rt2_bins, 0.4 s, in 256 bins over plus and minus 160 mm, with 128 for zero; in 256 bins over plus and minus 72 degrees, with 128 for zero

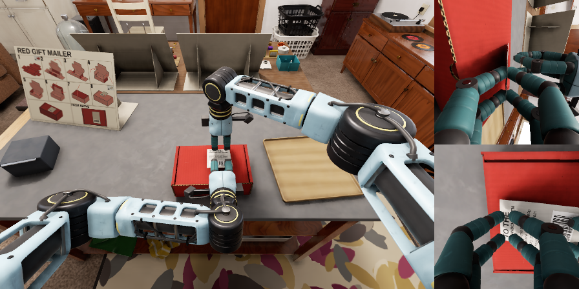R 552 -9 894, 3 0 -100, -100 -4 -3, 4, tips 19 -10 131, 19 10 131, -19 10 131, -19 -10 131. L 463 -10 899, 91 3 -41, 41 1 91, 0, tips 18 5 129, 19 -4 131, -19 -5 130, -19 4 130. Base. Head 0 49. Camera 132 0 1374, 66 0 -75, 0 -100 0

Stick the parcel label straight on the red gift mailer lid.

0 124 131 114 129 128 128 245 128 128 128 128 128 128 128 128 128 128 128 128 129 128 125 128 135 128 255 129 128 129 128 128 128 128 128 128 128 128 128 128 128 128 128 128
